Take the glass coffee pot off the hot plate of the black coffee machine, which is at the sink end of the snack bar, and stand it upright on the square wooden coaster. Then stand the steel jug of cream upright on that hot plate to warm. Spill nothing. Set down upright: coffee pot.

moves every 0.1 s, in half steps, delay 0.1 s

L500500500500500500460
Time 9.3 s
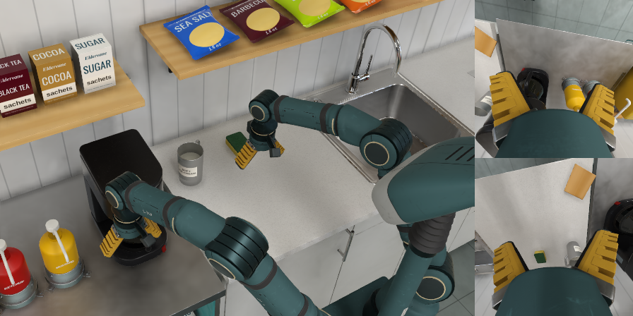C545 R532788541500600500414500449087e598722491 L451790465500600500414500449087e512718411

R496504504501504501500 L504502501499496496460
R490508510500508503460 L508506503499490490460
R478518521500518508460 L518516507500478477500
R467528532501530513460 L527524510501464466500
R455542546501540516472 L535528513499454456500
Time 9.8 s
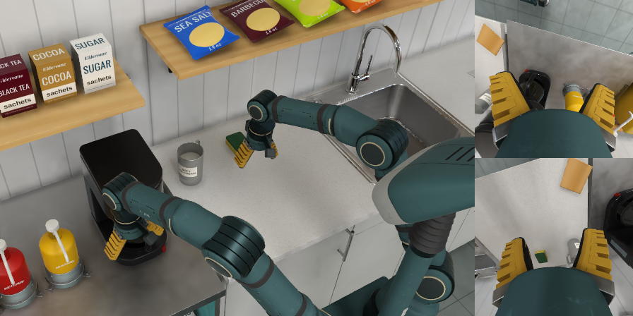C545 R527792545495600501408495461050e594725493 L455793466515599501424512436087e509720414

R442550555502550520500 L541532514497448450500
R437556561502556523500 L542534515497446448460
R437554561504556524500 L542534515500446448461
R439552561504556524500 L544532514500446448500
R439552558505554523500 L542532515500446448500
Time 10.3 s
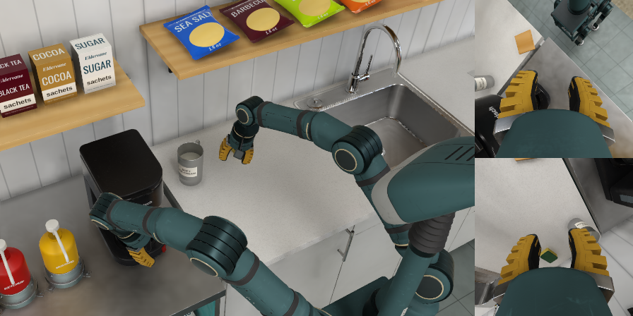C545 R511806561478597510403477509045e582738500 L466802470555582517476535410049e501726417

R439552558504552521500 L541532516500446448500
R439552561502552523500 L541534516500446448500
R441550560504548521500 L527536516500448448500
R442550555504546518500 L508542520500448448500
R447546548502538517500 L478550524502448448500
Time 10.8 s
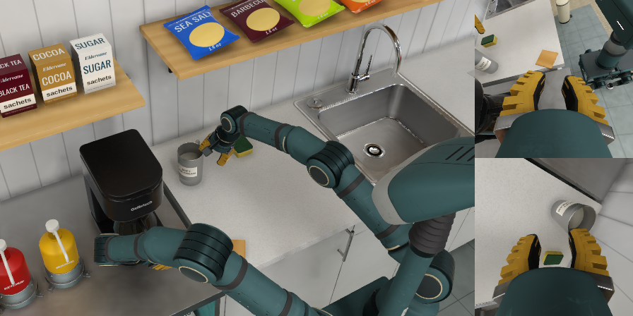C545 R496819577469592525422460549045e570759506 L474811475571550549538531413029e494732417

R455538540503530514500 L450558529505448445500
R470528532503522509500 L430562531507448446500
R480518519503514506500 L423562532507448446500
R490508510501506504500 L426560532505456451500
R496502504 L430558537505468453500
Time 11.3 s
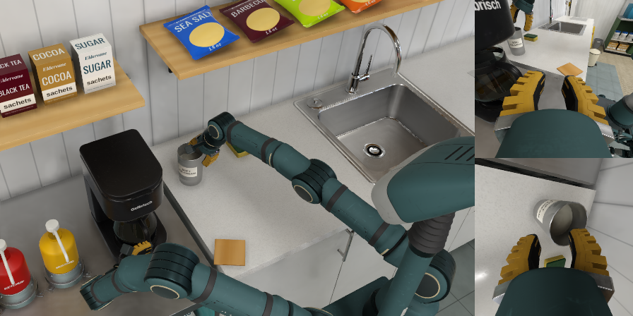C545 R488826584467589532435454561045e566777510 L457827483557515581581503442029e478755420

L443548541502490462500
L457536544502510473500
L471524539500520483500
L487512527500518492500
L494504514499512496500
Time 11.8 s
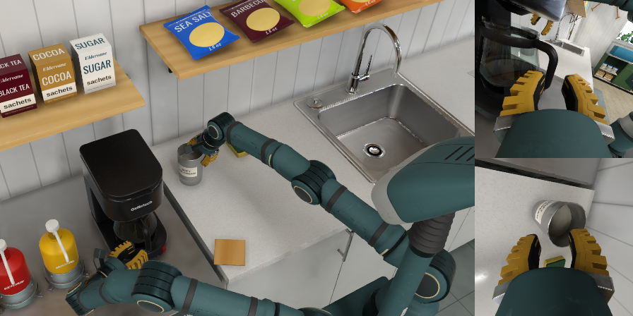C545 R488826584466589532436454561045e566777511 L447836493563500577577485438029e471778428

hold
L500500503
hold
hold
R499506501 L504498501
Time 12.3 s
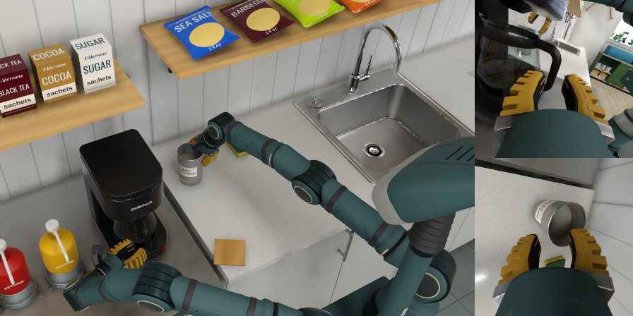C545 R488826584466589532436454561045e566777511 L446836494565500576575484436029e471780429

R497514500 L511496509500498500500
R499526501 L518494516
R499536501 L521494519500498500500
R499544501 L522496520
R500544500 L522498523
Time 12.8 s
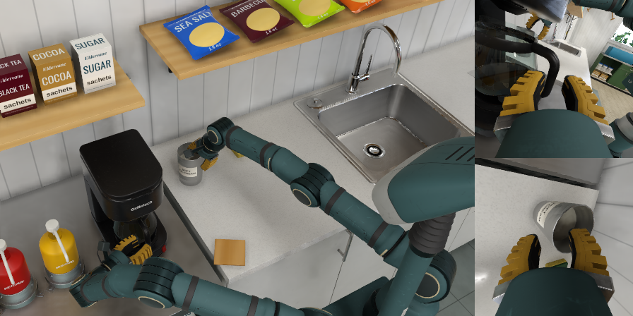C545 R488833584466589531435454561045e566782511 L451835498564500577576484437029e472776430

R500538500 L522500523
R500528500 L521500522
R500516500 L519500520
R500506500 L522498520
L521498519
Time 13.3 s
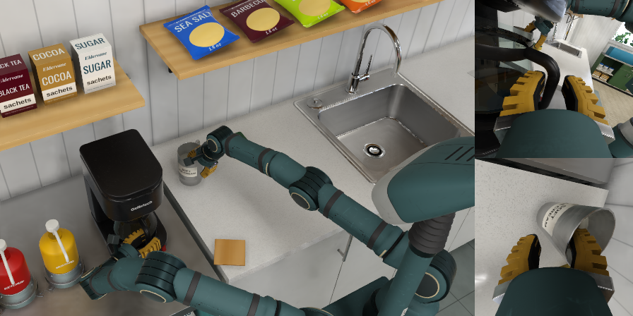C545 R488840584466589532436454561045e565784511 L457835503564500577576484437029e473774432

L518498516
L510500510
L504500504
hold
R500500500500500500460 L500500500500500500471
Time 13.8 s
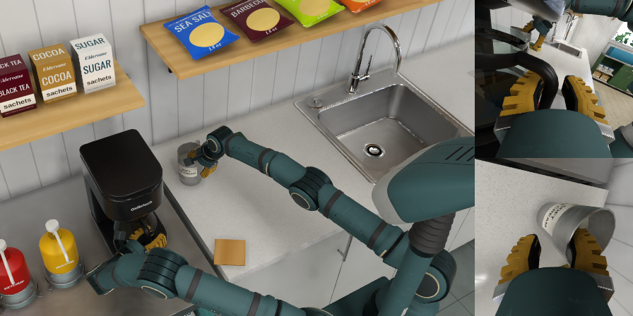C545 R488840584466589532435454561045e565784511 L459835506564500577576484437029e474773433

R500500500500500500460
R500500500500500500460
hold
R500500500500500500460
R501500499500500500478
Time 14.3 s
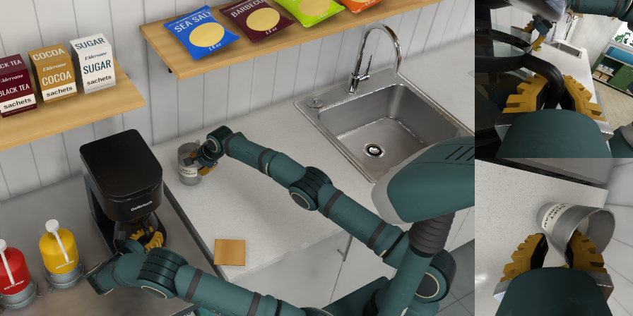C545 R488840584466589531435454561006e565785511 L459835506564500577576484437000e474773433

hold
hold
L499500499501500501500
R500496500500500500500 L500498500508498503500
R503490497 L499498501517496506500
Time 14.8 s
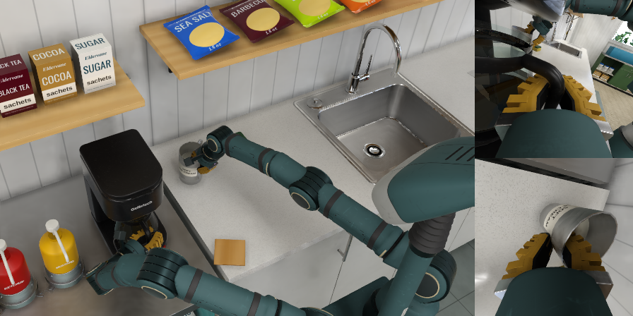C545 R488840583467589531435455561004e565784511 L459835506563499577577486437000e473773433

R507480493499500499500 L499496504524496508500
R513468488496500496500 L499494504531496509500
R520464481494500494500 L499494504535496511500
R522464476494500494500 L499494504534496512500
R517470481494500494500 L499494504534496512500
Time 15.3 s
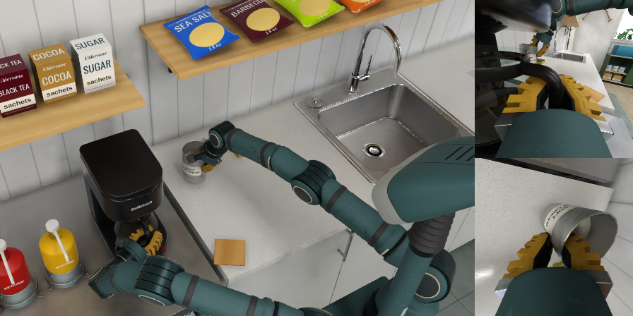C545 R492834580471592526433461563003e566773509 L459834507561483577579510440000e472780431

R514478486 L499490504534496512500
R510488493500500497500 L501490504529496510500
R503492497 L500490503521498507500
R500496500501500501500 L500494500513500504500
hold
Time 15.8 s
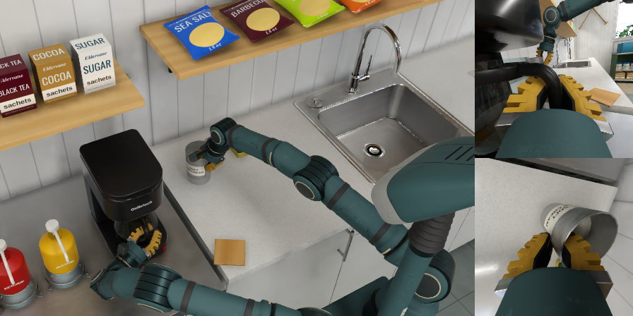C545 R494831578474593525432464564003e566770508 L458833508561472574579526445000e471785431

hold
hold
hold
hold
R503490497501498501500 L507496496
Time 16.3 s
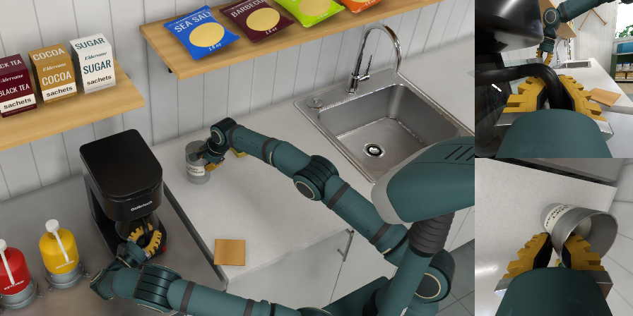C545 R494831578474593525432464564003e566770508 L458833508561472574579526445000e471785431

R506484492501494501500 L514496489
R510474487503488503500 L527496477
R515466480501482501500 L536496465501500501500
R520452475501476501500 L549494456
R525442471501470501500 L560494447
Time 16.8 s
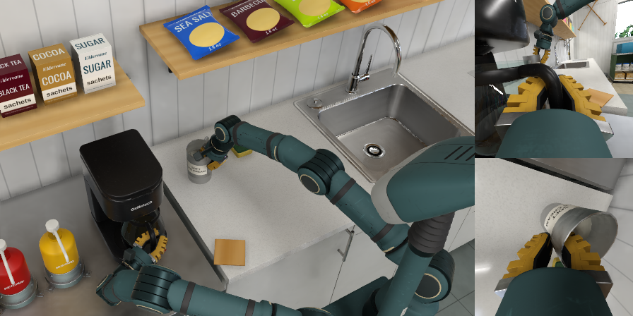C545 R497825574470593521425463554003e570759506 L465833501560472575580526446000e471779426

R528436468501468501500 L568498446503502500500
R529436467503466500500 L572496453
R528438465501466501500 L580494468501502501500
R526438467500466500500 L588492479501500501500e509468497
R529436467500466500500 L601490492
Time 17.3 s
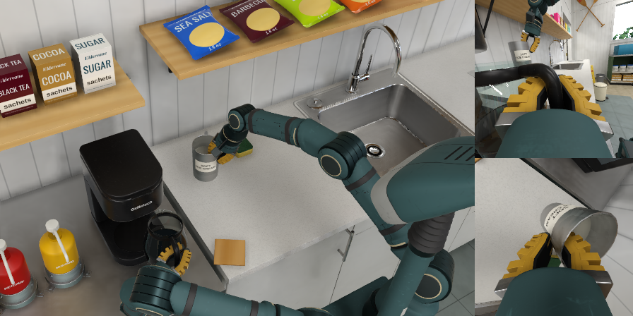C545 R504809566465593511411463528003e581743504 L485832491559471575580524446000e472770421

R530438468501466501500 L606488504503500503500
R528440468501468501500 L606490512503498503500
R525442468501468501500e531466492 L607486519
R522448474499472501500e526474492 L604482522506496503500
R519460479499480501500 L596484522507494502500
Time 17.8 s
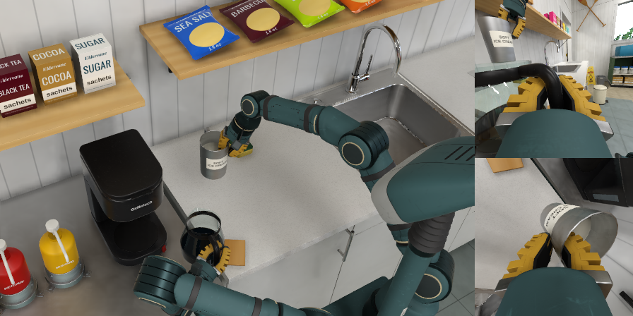C545 R511795558464593501407464501003e590733502 L513829494557471577582524448000e474766425

R512472486501486501500 L583496520506492500500
R506484492501492501500 L565510515506492500500
R501490496 L544520508506494500500
R501494499 L525524503506496500500
L514520500
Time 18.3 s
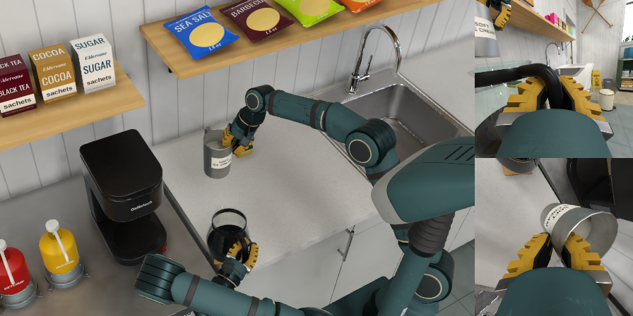C545 R512791556464593498407464494003e592731501 L528833498551467579586524454000e472776430

R503496500500500503500 L506512500
L501506499
hold
hold
L500496500
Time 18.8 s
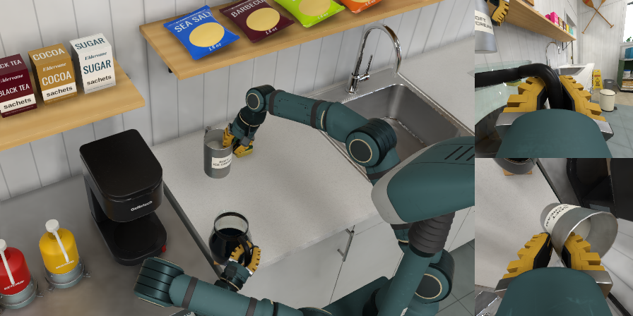C545 R512791556463593498407463494003e593731501 L529835497551467579586524455000e472778431

L500496500504500504500
hold
L500502500504500504500
L499510501506500506500
L497518503506500506500
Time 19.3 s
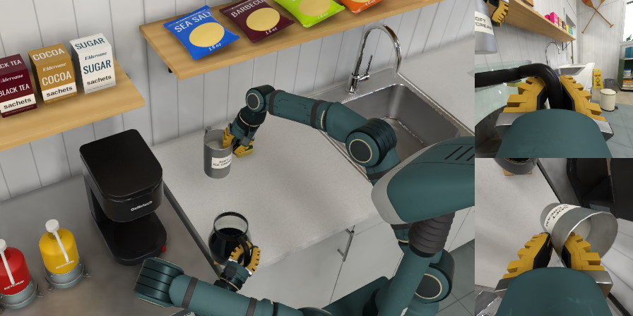C545 R512791556463593498407463494003e593731501 L529836498552466579585526455000e471780431

L497522503506498506500
L499522501
L500516500
L500512500494502503500
R500496500499500501500 L500512497482508495500
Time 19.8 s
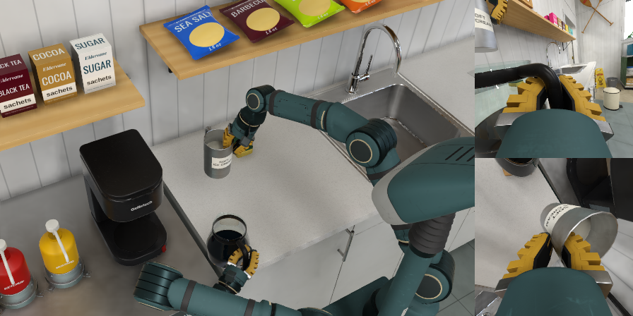C545 R512791555463593498407463494003e593731501 L528840498552466578585529456000e471783432

L500512497472512491500
L501512496466516491500
L501512496463518491500
L501510496461518488500
L501510496461518488520
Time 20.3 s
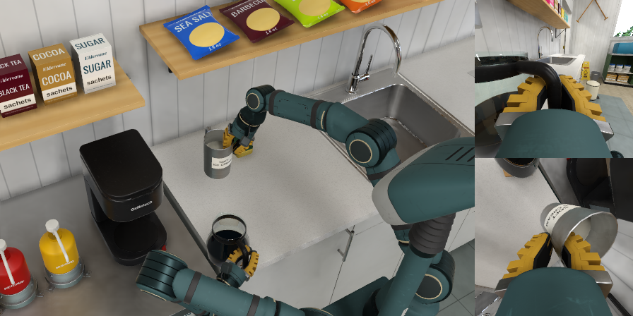C545 R512791555463593498407463495003e593731501 L528841497561484578579509440000e474772433

L500510494463518488500
L500504494468516489500
L503500494470514492500
L504498493479510495527
L506498492
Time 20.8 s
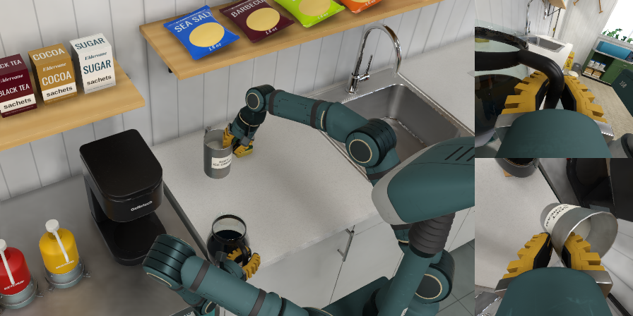C545 R512791555463593498407463495003e593731501 L529842495570500571570485431029e478763436

L503500492
L503500494
hold
hold
hold
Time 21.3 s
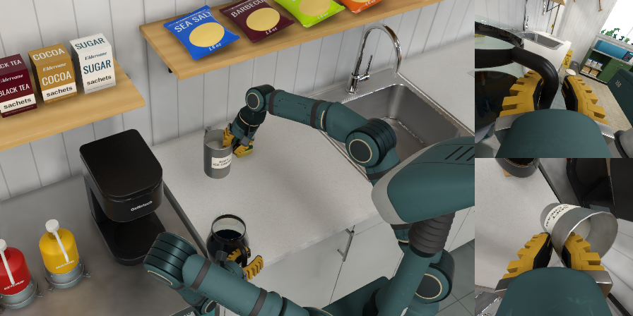C545 R512791556463593498407463495003e593731501 L530842494571500571570484430028e478763436

L497500497
L492500494
R501496496501496501500 L482500487
R502498493501490501500 L475500480
R503500486500480503500 L465498470
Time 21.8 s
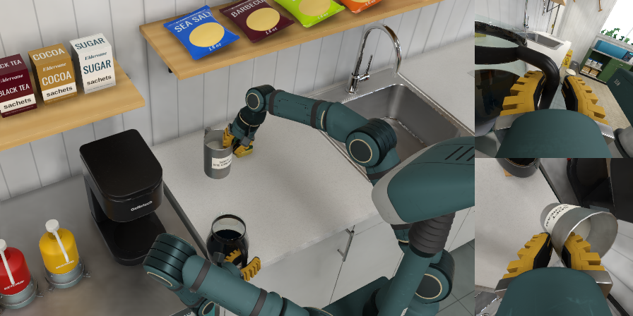C545 R512791555464593497407463491003e593731502 L526842492571500571570484430029e478762434

R505500479499472501500 L460496464500498500500
R505500470499464501500 L452480474501490501500
R505502465501456501500 L445462486503480503500
R505504465501450501500 L440440507506472506500
R508502468500450503500 L440428524507466507500
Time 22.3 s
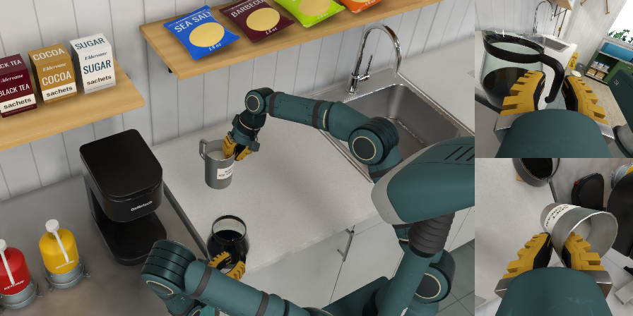C545 R513793547467593484416464459003e595731504 L513834487561500579579487440029e479753424

R505502473500450503500 L444426543507462507500
R503500480499452501500 L449430554507462504500
R502500487499450501500 L452432560507464504500
R502498493499450501500 L455434560506466506500
R503498497501450501500 L459436559506470506500
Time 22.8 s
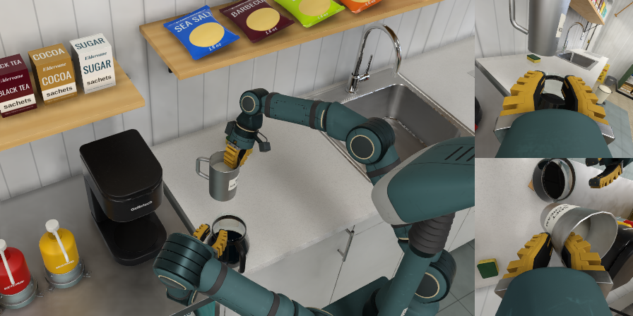C545 R514793542478593471443463426003e593735508 L499816501532498595595495468029e488740420

R501498499500452503500 L462438559504472504500
R500496500499460501500 L466444557504474504500
R500496500499468501500 L469446557504476504500
R500498500499480501500 L475456546503482503500
R501496499499486501500 L482468534503486503500
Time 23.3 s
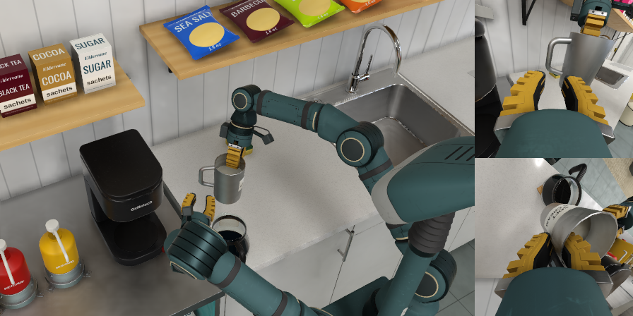C545 R514793542488593465472463411003e589741510 L490801516511496599599499489029e494733421

L491484517
L499494504
R500498500499500499500
hold
hold
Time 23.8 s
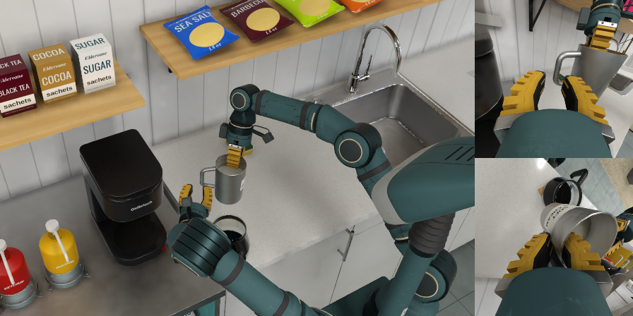C545 R514793542490593465474464411003e588742511 L489799518508495600600500492029e495732422

R500496500 L503498509500498500500
L505496517501496501500
L508494523501496501500
L507494524500496503500
L505494528500496503500
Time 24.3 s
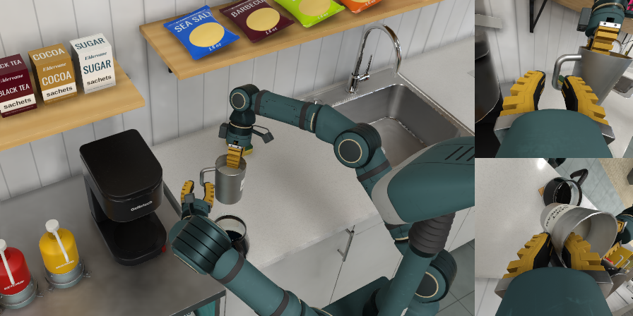C545 R514793542490593465474464411003e588742511 L490798522505495600600502495029e495732424

L502496531
L501496530
L499498528
L498498527
L498498524
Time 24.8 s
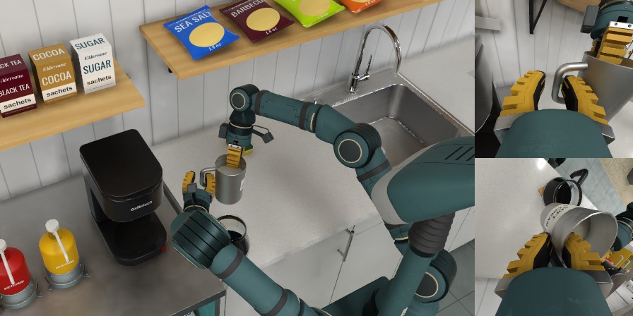C545 R514793542490593465474464411003e588742511 L490797530504495600600502496029e495734429

L498498521
L498498518500500500471
L498498510
hold
hold
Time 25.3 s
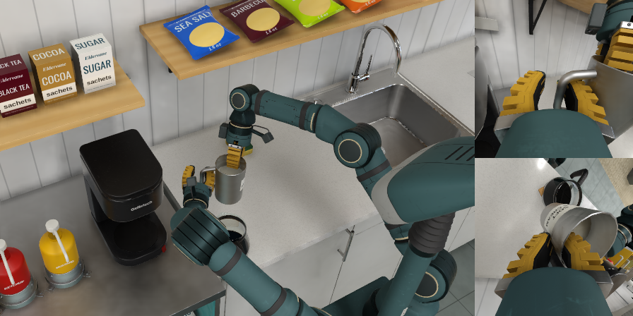C545 R514793542490593465474464411003e588742511 L489797534504495600600502496028e494735431

hold
hold
R504496501497500500500
L500502497500504500500
L504502499500510497500
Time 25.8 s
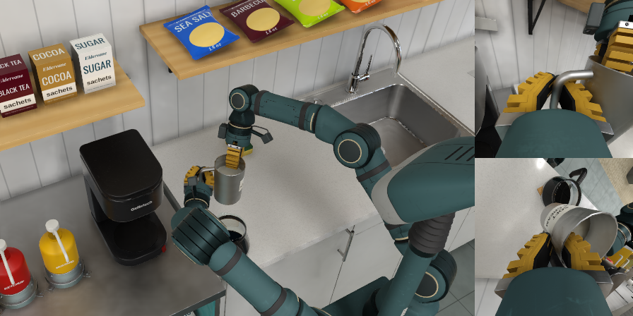C545 R514793542489593465474463411003e588742511 L490797534506494600600502495000e494735431

L507500499503514489500
L508500500506518480500
R501496501 L510500502509518472500
L508498503511516465500
L507498502512516463500
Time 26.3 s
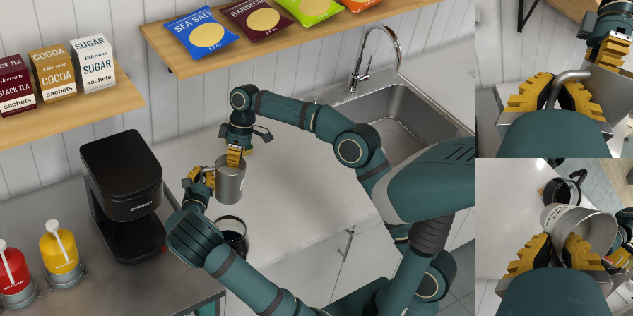C545 R514793542490593465474463411003e588742511 L492797535518486597596483480000e490740432

L506498503511516468500
L506498503509514472500
L504498501506510477500
L506498500504506487500
L503500500501502496500
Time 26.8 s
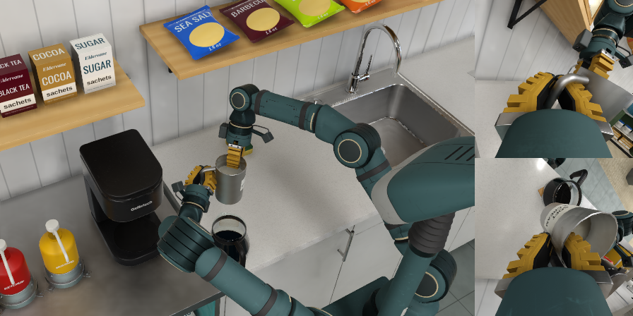C545 R514793542490593464474463411003e588742511 L493797535523474594588464468000e486746433

hold
hold
R499500499501500501533
hold
hold
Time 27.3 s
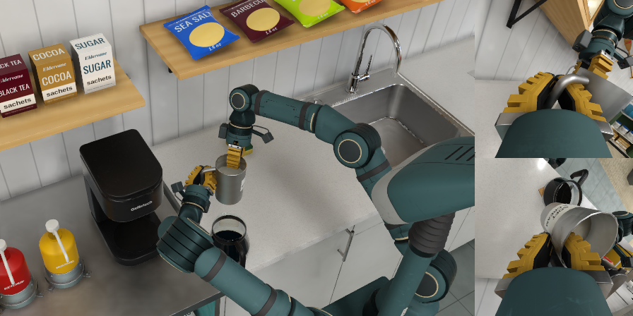C545 R514794542490593466474464410003e588742510 L493797535524474594587464468000e486746433

hold
hold
hold
R503500500
R501490499
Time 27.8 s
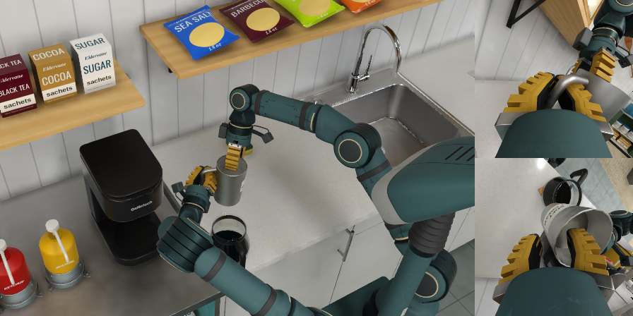C545 R514793542490593465474464410041e588742511 L493797535524475594588465468000e486746433

R501478499
R503458500
R507442502499500499540
R522444509500500500540 L497498491500498497500
R545458518500500500540 L492500483500496497500
